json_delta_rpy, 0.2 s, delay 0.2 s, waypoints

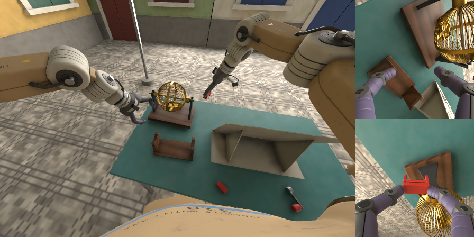R 586 -254 208, 23 25 -94, -68 73 2, 36, tips 0 -25 145, 0 28 146. L 483 61 201, 32 -39 -86, 56 -65 51, 63, tips 0 40 146, 0 -39 147. Base. Camera 100 -13 594, 64 -10 -76, -16 -99 0

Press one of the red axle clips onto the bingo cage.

{"right": {"position": {"x": 11.8, "y": 74.1, "z": 10.0}, "rotation": {"roll": 2.5, "pitch": -3.5, "yaw": 19.7}, "grip": 0.17, "thumb": {"thumb_x": 0.0, "thumb_y": 27.8, "thumb_z": -12.6}, "index": {"index_x": 0.0, "index_y": -43.1, "index_z": -21.3}}, "left": {"position": {"x": 0.3, "y": 2.0, "z": 0.0}, "rotation": {"roll": -0.1, "pitch": 0.3, "yaw": 0.0}, "grip": 0.51, "thumb": {"thumb_x": 0.0, "thumb_y": 0.7, "thumb_z": -0.5}, "index": {"index_x": 0.0, "index_y": -0.3, "index_z": 0.0}}, "base": {"forward": 0.4, "left": -0.4, "turn_left": 0.0}}
